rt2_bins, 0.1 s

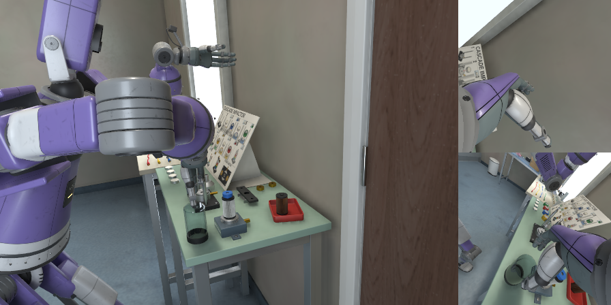R 348 25 131, 0 0 -100, -11 99 0, 75, tips 15 2 124, 24 91 126, 6 92 125, -10 40 66. L 483 400 498, 94 -33 3, -32 -90 28, 96, tips 15 12 123, 21 -106 124, 4 -106 125, -13 -107 122. Base. Camera 442 -757 473, 1 96 -28, 100 -4 -8

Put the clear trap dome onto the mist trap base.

0 128 128 127 128 128 128 57 128 128 128 128 128 128 128 128 128 128 128 128 128 128 128 128 128 128 0 128 128 128 128 128 128 128 128 128 128 128 128 128 128 128
